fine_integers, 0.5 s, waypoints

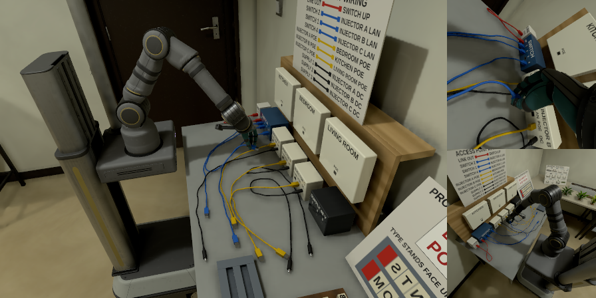R 473 -70 837, 11 -9 -99, 63 78 0, 9, tips 13 28 104, 20 50 106, 5 49 106. Base. Camera 263 -939 1455, 9 81 -58, 98 -16 -7
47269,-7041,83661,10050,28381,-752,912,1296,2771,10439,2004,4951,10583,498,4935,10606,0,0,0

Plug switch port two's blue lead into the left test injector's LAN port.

50906,-66,82643,3302,29832,-126,0,1497,4672,9740,1804,3953,10183,497,4134,10206,28,43,1
